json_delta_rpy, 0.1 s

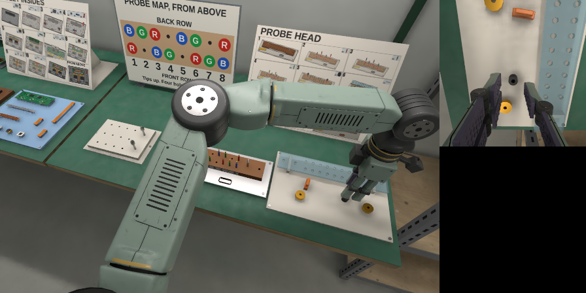R 679 -340 73, 0 0 -100, 100 0 0, 30. Base. Camera 280 -122 621, 60 20 -77, 30 -95 -1

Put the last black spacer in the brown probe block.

{"arm": {"position": {"x": 0.4, "y": -1.2, "z": -3.7}}}
